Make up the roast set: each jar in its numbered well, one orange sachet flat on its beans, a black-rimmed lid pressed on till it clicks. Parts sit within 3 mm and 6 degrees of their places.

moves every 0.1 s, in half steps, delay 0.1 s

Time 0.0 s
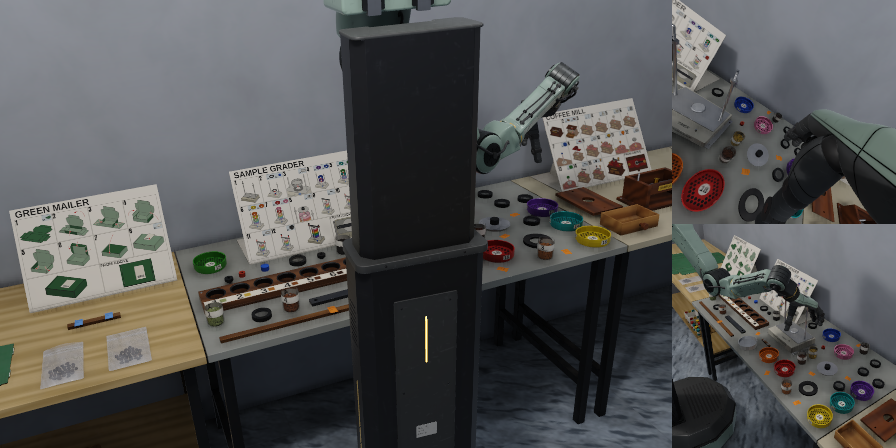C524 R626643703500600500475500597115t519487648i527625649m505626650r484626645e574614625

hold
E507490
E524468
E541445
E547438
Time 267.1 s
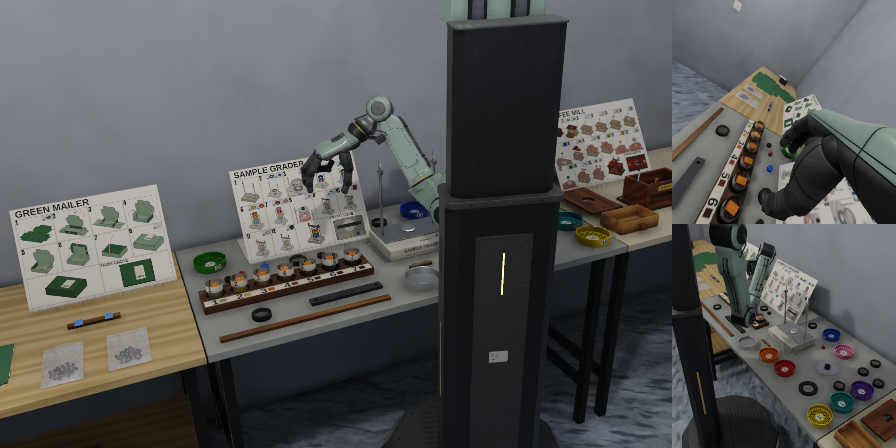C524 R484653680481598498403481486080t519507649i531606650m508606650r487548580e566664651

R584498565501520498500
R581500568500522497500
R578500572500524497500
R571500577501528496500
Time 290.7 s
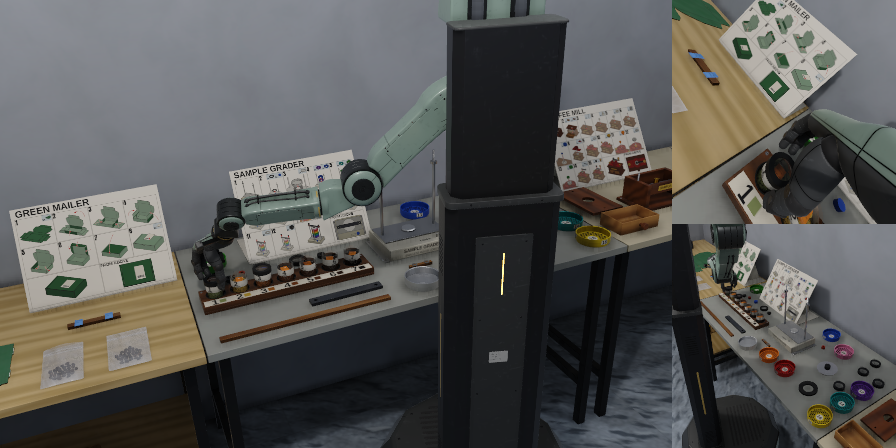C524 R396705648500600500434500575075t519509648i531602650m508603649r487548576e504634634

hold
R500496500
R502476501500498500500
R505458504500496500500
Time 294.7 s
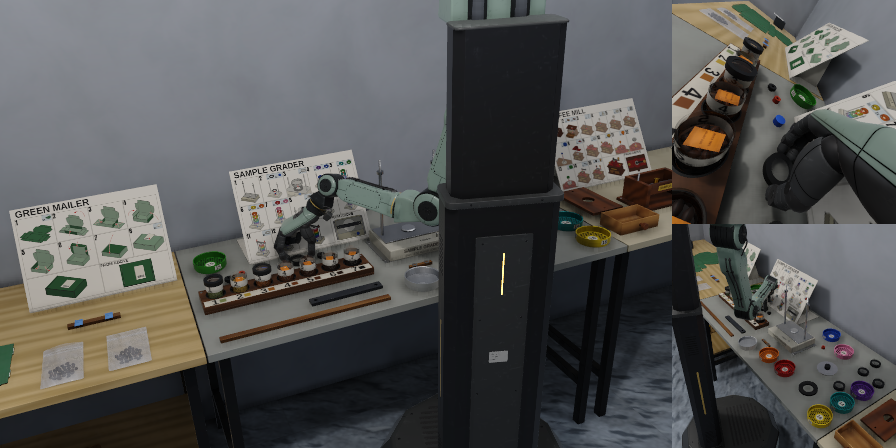C524 R452719700500600500400500504052t520518649i531590650m508588650r487548579e554661656

Rt501514498i500494499m500497499r500500497
Rt501516498i500492499m500493498r500500496
hold
R500498500t501515498i499491499m500491498r500500497
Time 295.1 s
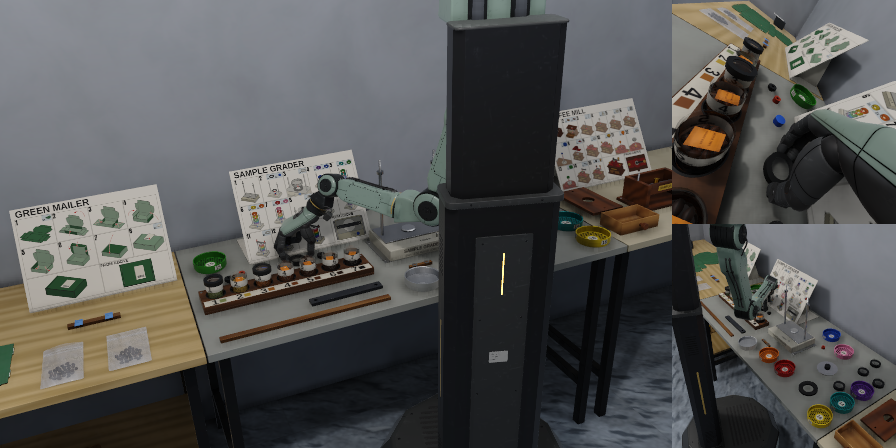C524 R452719700500600500400500504048t520522649i531588650m508589649r487548576e554661656

R498480499500504500500r500500497
R495460493500508500500r500500497
R481448476500516500500m500493498r500501497
R466444459500526500500
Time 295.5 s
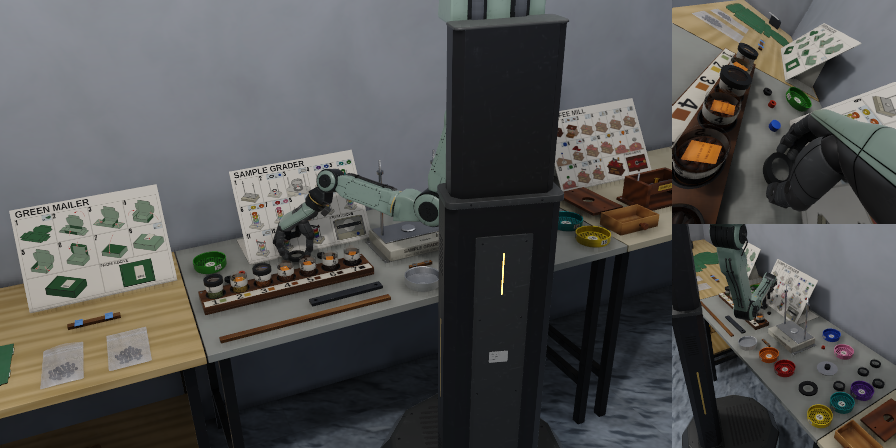C524 R451713698500600500400500509047t520521649i531588650m508588649r487549572e555662655

R455444447500530500500r500501497
R447450438500532500500
R441458433500532500500
R441466430500532500500r500501498
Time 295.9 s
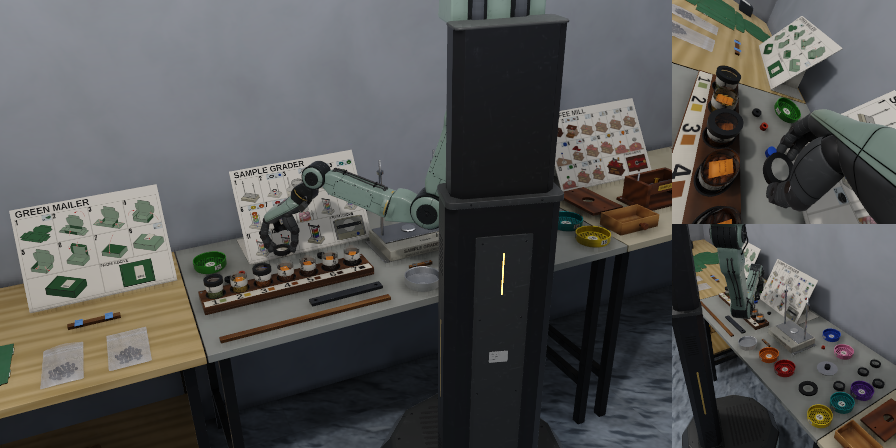C524 R441702686500600500405500532047t520521649i531588650m508588649r487550569e551661651

R438474428500532500500
R438482425500532500500
R438490425500532500500
R439496426500532500500
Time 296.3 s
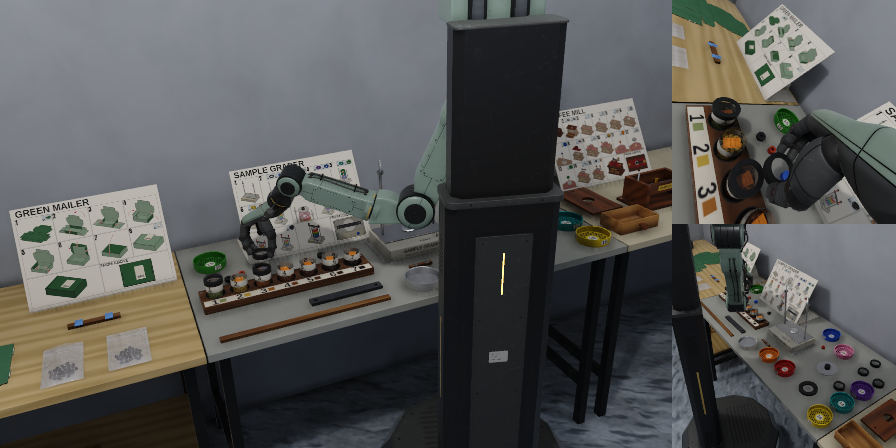C524 R427697670500600500416500555047t520521649i531588650m508588649r487551567e540658646

R446498434500528500500
R454498443500524503500
R465498458500518503500
R476498472500510500500
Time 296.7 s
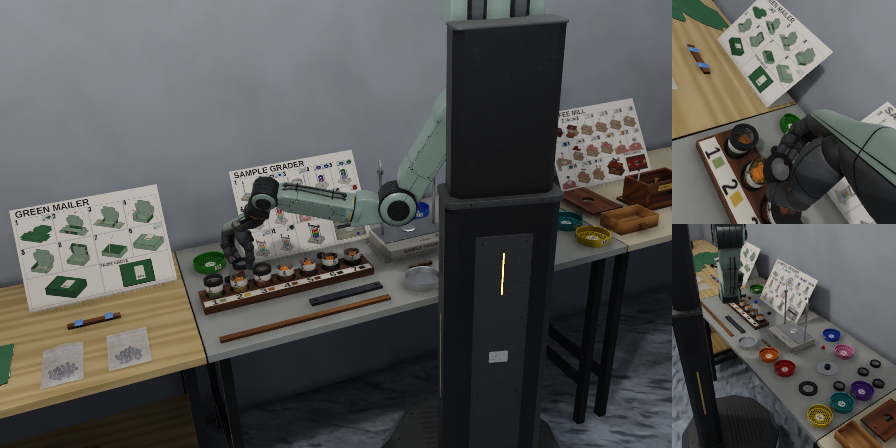C524 R416697656499600501429499571047t520521649i531588650m508588649r487551567e527652639

R490500487500504500500
hold
hold
R500498500
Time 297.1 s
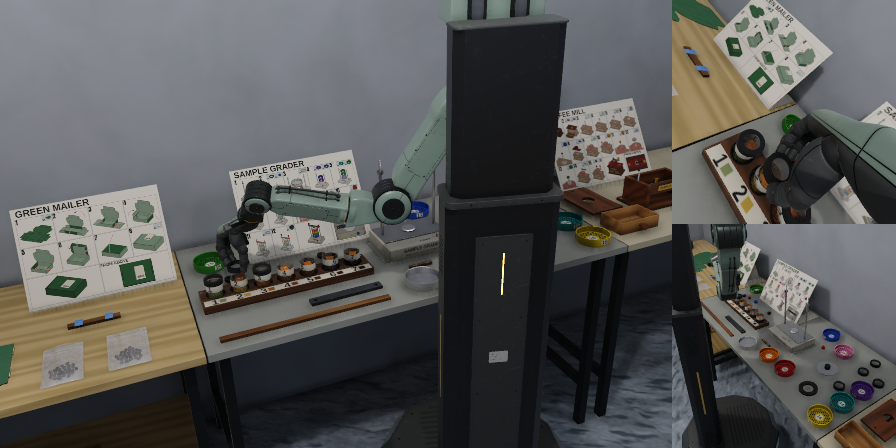C524 R413696653499600501432499573047t520521649i531588650m508588649r487551567e523649637

R500502500
R500514503
R501528506
R502528504
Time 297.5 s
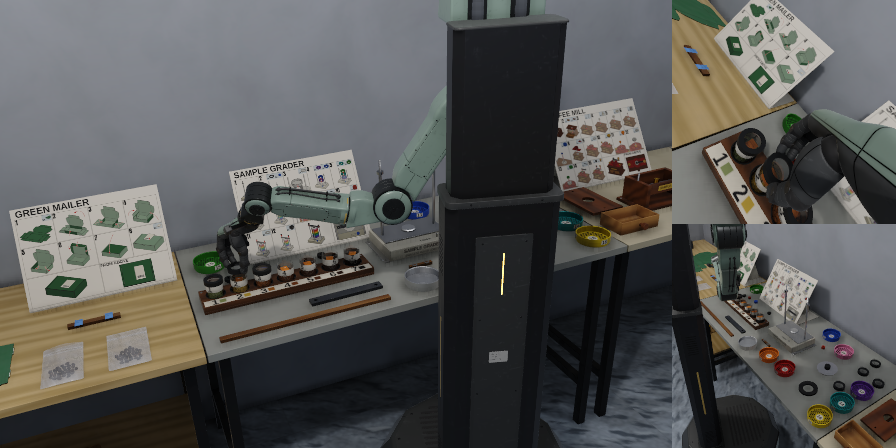C524 R413699654499600501432499573047t520521649i531588650m508588649r487551567e523650637

R502522501
R500516500499502502500
R502514501
R502512501500500500500
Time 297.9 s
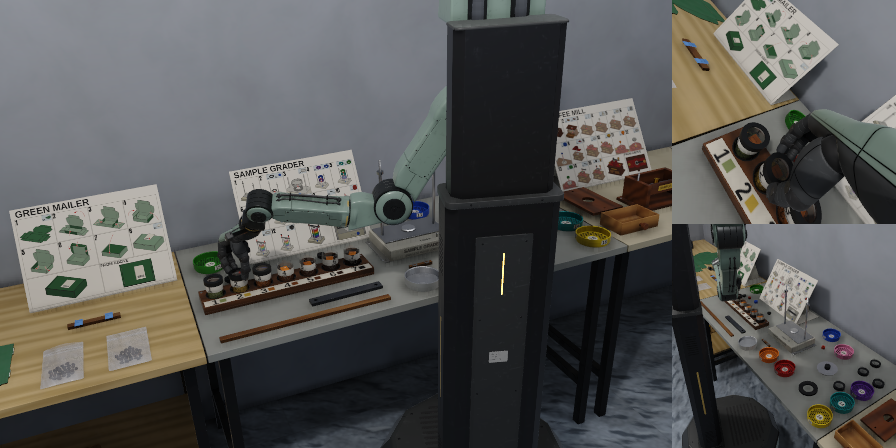C524 R413703654499600500432499574047t520521649i531588650m508588649r487551567e524650638

R500510500
R500510500t502516497i498492498m500494499r500501500
hold
hold
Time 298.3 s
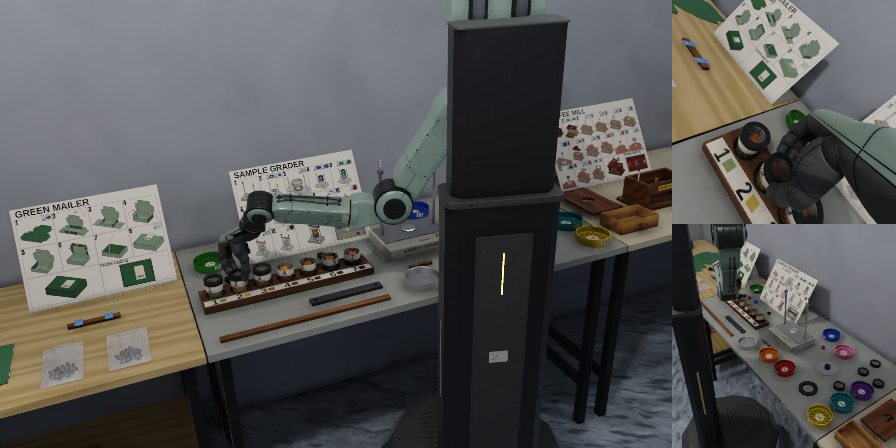C524 R413704654499600501432499573047t520521649i530587650m508588649r487551567e524650638

hold
R503510500t503520496i499490498m500492498
R503514500t504531493i499485497m500486496r500500501
R503520500t504536491i498482496m500484495
R503526500
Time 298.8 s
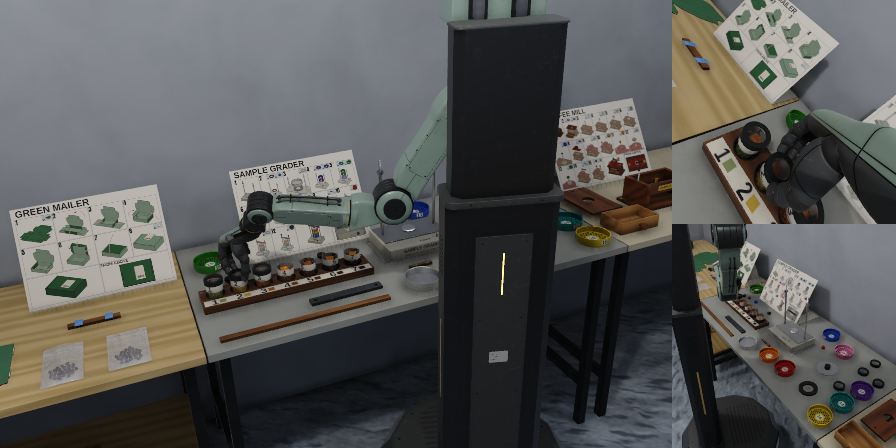C524 R413704654498600501432498573046t520522648i530587649m508587649r487552568e524650638

R503528500i498482496r500500499
R503526500t503536490i499483496
hold
R503522500
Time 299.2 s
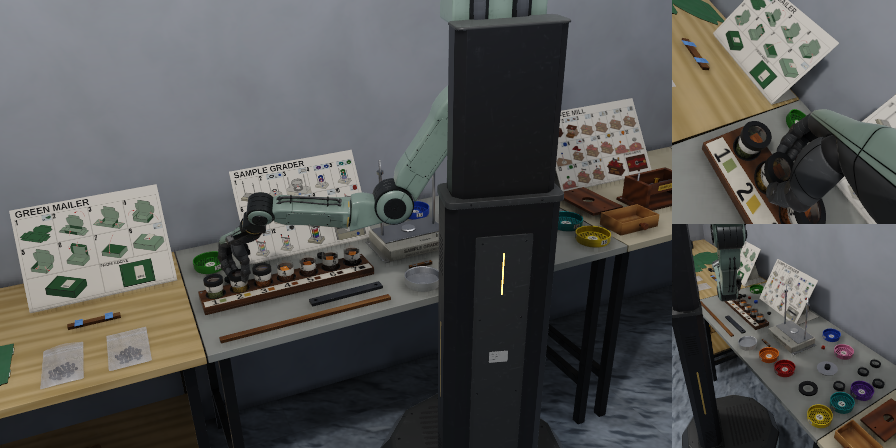C524 R413705654498600501432498574046t520522648i531586649m508587649r487552567e524650638

R503512500
R503500500
R503486500
R501474498
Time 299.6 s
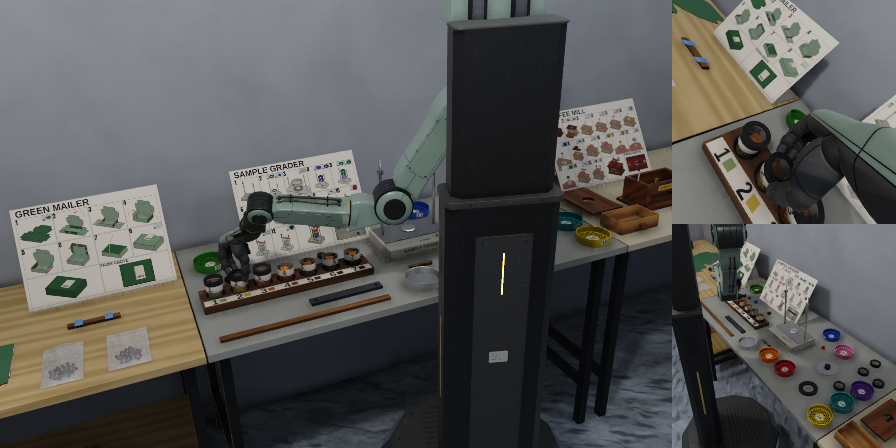C524 R413704654499600501432499574045t520522648i531587649m508587649r487552567e524650638

R500476500
hold
hold
hold
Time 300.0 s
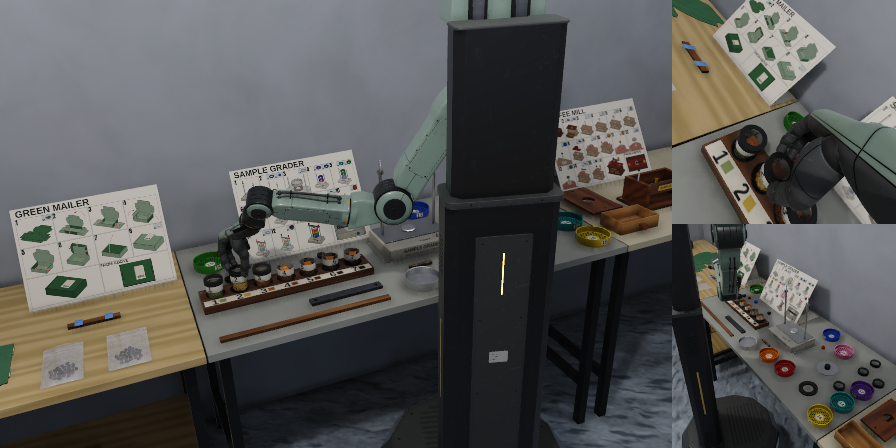C524 R414701654499600501432499573045t520522648i531587650m508587649r487552567e524650638

R499506502500488500500
R499510502500478500500
R500512503500476500500
R502512501500476500500
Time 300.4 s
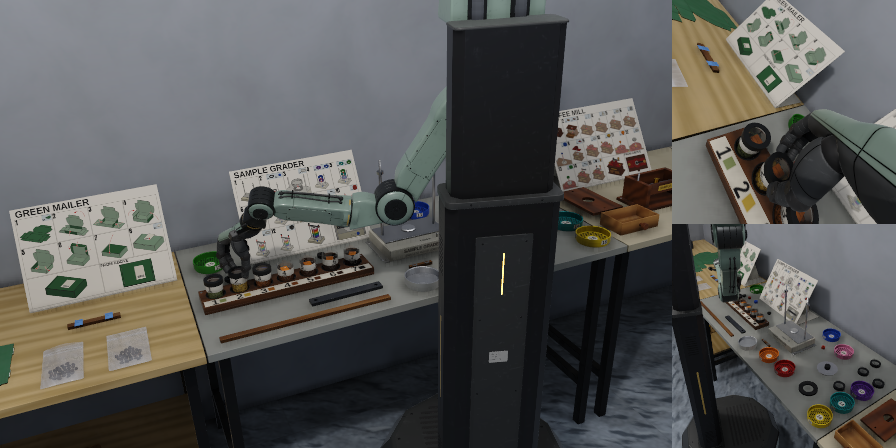C524 R413703654499600501425499566045t520522648i532587650m508587649r487552567e525651639

R500514500500486500500
R500512500500496500500m500483495
hold
R503506500
